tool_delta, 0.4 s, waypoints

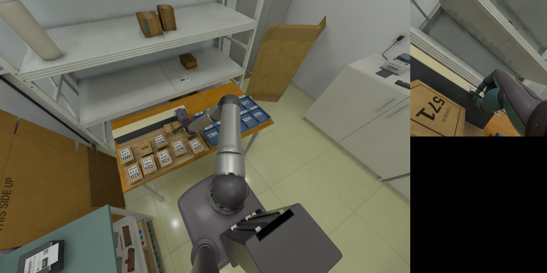R -209 775 720, -34 71 62, -34 -70 62, 0, tips 16 40 122, 17 55 122, 7 43 73, -10 40 65, -22 39 58. Base. Camera 1619, 0 83 56, 100 0 0

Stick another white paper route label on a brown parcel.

R500500496500500500501t499495502i499505502m500500498r500500498l501500498 B500500500
